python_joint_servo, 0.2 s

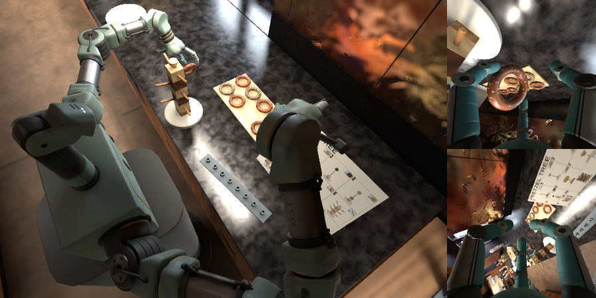R joints 127 48 -79 106 -111 92 43, 520 -164 1428, 68 37 -64, -73 23 -64, 33, tips 0 -25 146, 21 12 147, -21 13 147. L joints 96 71 -103 66 -84 84 46, 534 520 1049, 29 -38 -88, 20 92 -33, 92, tips 0 61 147, 46 -22 147, -46 -21 147. Torso joints 448. Base. Camera 174 -362 1888, 27 42 -87, 84 -54 1
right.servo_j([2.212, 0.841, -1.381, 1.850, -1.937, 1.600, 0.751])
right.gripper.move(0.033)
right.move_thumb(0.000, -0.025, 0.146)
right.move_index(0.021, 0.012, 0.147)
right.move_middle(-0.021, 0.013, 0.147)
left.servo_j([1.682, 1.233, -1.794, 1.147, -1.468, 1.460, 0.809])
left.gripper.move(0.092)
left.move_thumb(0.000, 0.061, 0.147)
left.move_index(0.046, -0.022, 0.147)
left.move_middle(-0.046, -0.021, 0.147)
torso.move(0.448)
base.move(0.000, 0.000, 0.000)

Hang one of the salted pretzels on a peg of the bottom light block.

right.move_middle(-0.022, 0.012, 0.146)
left.servo_j([1.592, 1.328, -1.785, 1.138, -1.347, 1.520, 0.675])
left.gripper.move(0.077)
left.move_thumb(0.000, 0.060, 0.147)
left.move_index(0.029, -0.019, 0.145)
left.move_middle(-0.029, -0.019, 0.146)
